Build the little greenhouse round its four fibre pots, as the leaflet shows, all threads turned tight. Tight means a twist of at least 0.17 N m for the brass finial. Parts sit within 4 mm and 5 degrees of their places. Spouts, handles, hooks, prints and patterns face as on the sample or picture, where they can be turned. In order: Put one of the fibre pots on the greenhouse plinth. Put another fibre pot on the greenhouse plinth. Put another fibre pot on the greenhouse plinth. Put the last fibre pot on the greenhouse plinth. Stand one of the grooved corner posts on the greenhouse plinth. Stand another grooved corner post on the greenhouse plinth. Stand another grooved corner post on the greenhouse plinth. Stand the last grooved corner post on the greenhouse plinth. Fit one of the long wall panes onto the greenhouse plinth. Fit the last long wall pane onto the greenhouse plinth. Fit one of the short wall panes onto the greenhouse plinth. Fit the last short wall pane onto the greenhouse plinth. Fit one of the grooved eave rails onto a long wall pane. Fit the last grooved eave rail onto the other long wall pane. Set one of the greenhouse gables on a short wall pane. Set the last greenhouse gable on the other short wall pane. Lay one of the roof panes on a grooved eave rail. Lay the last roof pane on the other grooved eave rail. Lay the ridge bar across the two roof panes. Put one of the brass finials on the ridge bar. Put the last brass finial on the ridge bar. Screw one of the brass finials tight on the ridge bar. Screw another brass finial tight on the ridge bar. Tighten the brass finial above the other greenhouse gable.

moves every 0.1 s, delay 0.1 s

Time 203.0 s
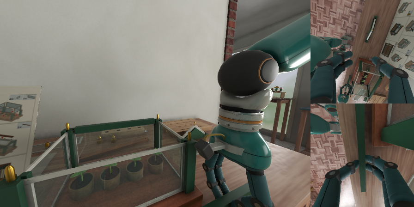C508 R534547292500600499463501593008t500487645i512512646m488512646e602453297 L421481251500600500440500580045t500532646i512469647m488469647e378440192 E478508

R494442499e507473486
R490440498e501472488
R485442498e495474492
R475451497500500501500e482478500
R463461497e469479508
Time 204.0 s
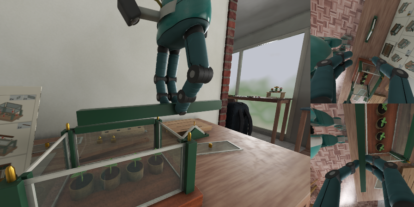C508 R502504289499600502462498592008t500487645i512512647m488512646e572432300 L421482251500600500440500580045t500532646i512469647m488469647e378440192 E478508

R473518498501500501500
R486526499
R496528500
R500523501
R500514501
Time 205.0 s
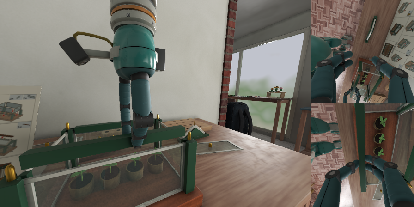C508 R491518288498600502462497592008t500487645i512512647m488512646e562437303 L421481251500600500440500580045t500532646i512469647m488469647e378440192 E478508

R501506501
R501508501
R501509500500499501500t500529483i500475487m500476487
R501508500
R501507501
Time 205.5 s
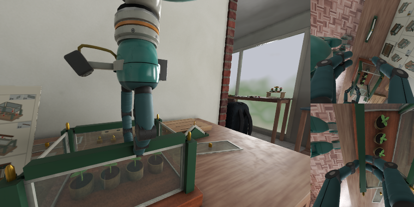C508 R492522289497600503460496592008t500487645i512512646m488512646e563439304 L421481251500600500440500580045t500532646i512469647m488469647e378440192 E478508

R500507500
R500505500
R500503500
hold
hold
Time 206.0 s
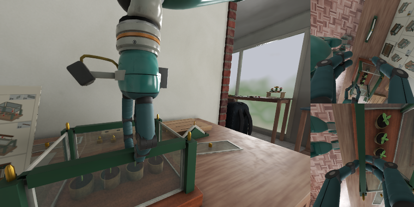C508 R492524289496600503460496592008t500487645i512512646m488512646e562440305 L421481251500600500440500580045t500532646i512469647m488469647e378440192 E478508

hold
R500501500t500515493i500486494m500487494
Rt500501500i500499500m500499500
Rt500499500i500501500m500501500
Rt500498500i500503500m500503500
Rt500498500i500503500m500503500
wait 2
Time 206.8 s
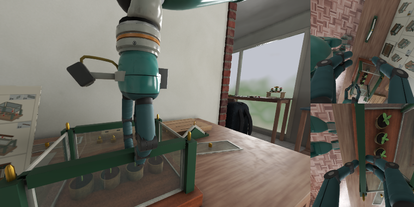C508 R492525289496600503460496592015t500483645i512516647m488515647e562441305 L421481251500600500440500580045t500532646i512469647m488469647e378440192 E478508

Ri500502500m500502500
Rt500499500
hold
Rt500499500
Rt500499500
hold
R500497500
R500492500
R501483501
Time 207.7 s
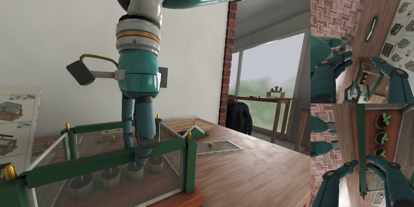C508 R492523289496600503460496592019t500481645i512518647m488518647e563440305 L421481251500600500440500580045t500532646i512469647m488469647e378440192 E478508

R502473502e508485492
R507470509t500492500i500508500m500508500
R513476519t500491500m500509500
R521489530499500499500
R528500541
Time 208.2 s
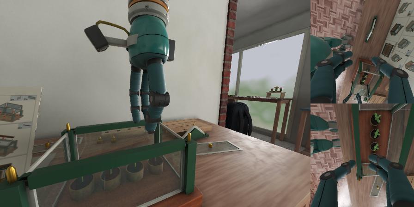C508 R497511297497600503460496592034t500474645i512525647m488525647e572436302 L421482251500600500440500580045t500532646i512469647m488469647e378440192 E478508

R532509547499500499500
R534512548e527513499
R534513549500500499500e524511498
R534513549500500499500e519513499
R534513549e515512499
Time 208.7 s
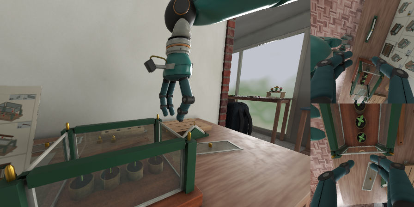C508 R515517323498600501460498592036t500472645i512526647m488526647e587444301 L421481251500600500440500580045t500532646i512469647m488469647e378440192 E478508

R534513549500500499500
R534514549
R533513548499500499500
R533513548
R532513548500500499500
